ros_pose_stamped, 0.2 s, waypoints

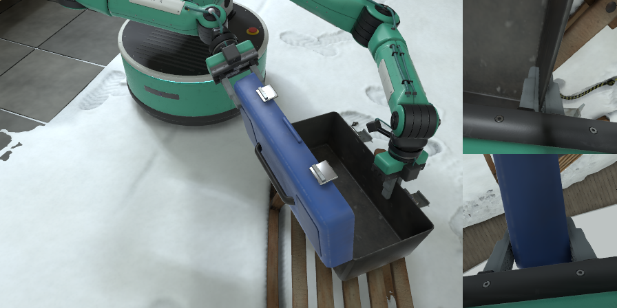R 555 425 520, 62 71 -33, -67 70 24, 55. L 531 781 316, 14 8 -99, -69 73 -4, 4. Camera 1179 626 1076, -61 -24 -75, -37 93 1
right_pose: {position: {x: 0.5555, y: 0.4247, z: 0.5203}, orientation: {x: -0.236, y: 0.782, z: 0.304, w: 0.491}}
right_gripper: {position: 0.0549}
left_pose: {position: {x: 0.5308, y: 0.7814, z: 0.3156}, orientation: {x: -0.370, y: 0.925, z: 0.009, w: 0.080}}
left_gripper: {position: 0.0040}

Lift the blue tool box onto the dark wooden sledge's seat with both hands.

right_pose: {position: {x: 0.5533, y: 0.4236, z: 0.5174}, orientation: {x: -0.244, y: 0.782, z: 0.308, w: 0.485}}
right_gripper: {position: 0.0449}
left_pose: {position: {x: 0.5311, y: 0.7818, z: 0.3152}, orientation: {x: -0.372, y: 0.924, z: 0.005, w: 0.092}}
left_gripper: {position: 0.0000}
